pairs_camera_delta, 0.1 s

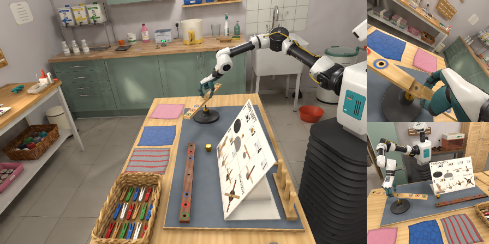R 140 -156 1439, 8 87 49, -87 -18 45, 29, tips 16 25 124, 24 69 125, 7 69 125, -10 43 56, -22 42 51. Base. Camera 770, -10 -85 -51

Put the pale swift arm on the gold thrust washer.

position x=+5 y=+12 z=+14 rotation rx=+0.6 ry=+1.1 rz=+0.7 grip=-15 thumb thumb_x=+5 thumb_y=+41 thumb_z=-19 index index_x=-3 index_y=-22 index_z=-8 middle middle_x=-2 middle_y=-24 middle_z=-10 ring ring_x=+0 ring_y=+0 ring_z=+0 little little_x=+0 little_y=+0 little_z=+0 | base forward=+0 left=+0 turn_left=+0.0
